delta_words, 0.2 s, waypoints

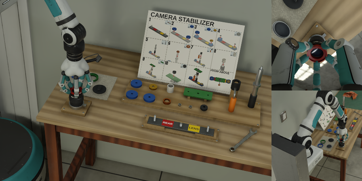R -179 1104 1418, 0 100 0, -44 0 -90, 44, tips 0 -30 146, 29 -9 146, 18 25 146, -17 24 146, -28 -9 146. Camera 2001, 3 61 79, 100 -5 0

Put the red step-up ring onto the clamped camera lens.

R down 1 away 1 cw 27 close 15t500508497i490504496m493489495r507490495l511504496
